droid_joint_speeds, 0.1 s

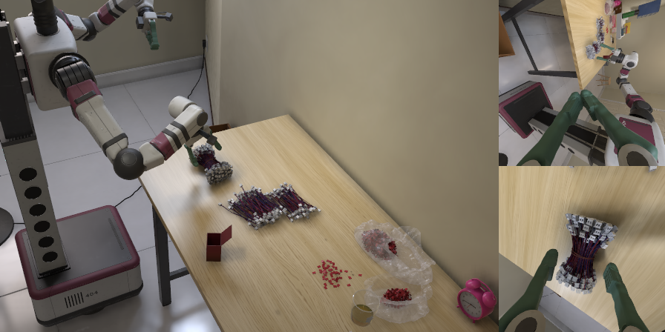R joints 10 61 110 -121 87 105, 416 -341 78, 37 3 -93, -92 -8 -38, 77. L joints 33 47 105 115 -96 52, 438 178 212, -11 -87 -49, 9 -50 86, 0. Torso joints 661. Camera -149 -1597 1153, 39 67 -63, 88 -46 6

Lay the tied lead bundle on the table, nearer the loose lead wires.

[0.23, 0.56, 0.19, 0.56, 0.09, 0.33, 0.18, 0.00, 0.00, 0.00, 0.00, 0.00, 0.00, 1.00, 0.000]
